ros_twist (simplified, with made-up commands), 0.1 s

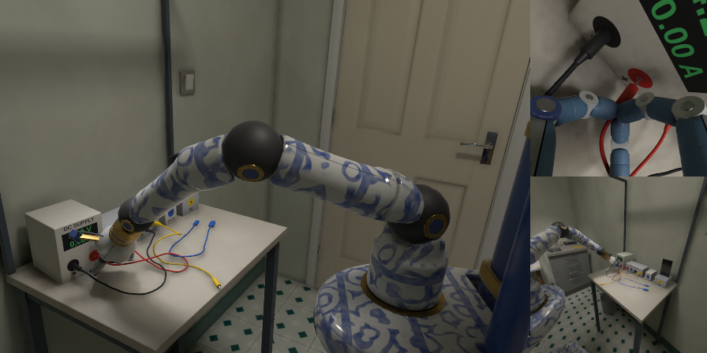R 747 -104 40, 56 -38 -74, -20 -92 33, 1, tips 0 -10 132, 6 3 130, -8 6 133. Base. Camera 288 668 564, 8 -94 -33, -99 -11 5

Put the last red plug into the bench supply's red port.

twist: {linear: {x: 0.012, y: -0.001, z: 0.002}, angular: {x: 0.00, y: 0.00, z: 0.00}}
gripper: {position: 0.000}
thumb: {thumb_x: 0.000, thumb_y: 0.000, thumb_z: 0.000}
index: {index_x: 0.000, index_y: 0.000, index_z: 0.000}
middle: {middle_x: 0.000, middle_y: 0.000, middle_z: 0.000}
cmd_vel: {linear: {x: 0.000, y: 0.000}, angular: {z: 0.00}}
